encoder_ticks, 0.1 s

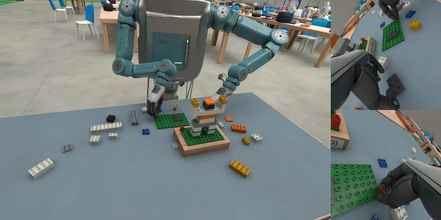R joints 36 6 -64 101 -9 -110 87, 428 -32 30, 1 1 -100, 86 -50 1, 7, tips 15 35 124, 24 56 126, 7 58 125. L joints 43 75 -73 124 47 -32 16, 366 251 28, 0 0 -100, -71 70 0, 27, tips 16 -18 106, 16 -76 108, 7 -43 74. Torso joints 321. Base. Camera 1096 63 524, -82 -6 -57, -11 99 6
2457,2114,1323,3203,1942,800,3040,7,15,35,124,24,56,126,7,58,125,2532,2898,1213,3458,2586,1679,2227,27,16,-18,106,16,-76,108,7,-43,74,321,0,0,2048

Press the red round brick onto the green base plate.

2455,2115,1322,3198,1940,806,3042,0,17,47,121,22,49,123,6,53,123,2532,2898,1213,3457,2586,1678,2227,27,15,-18,106,16,-76,108,7,-43,73,321,0,0,2048
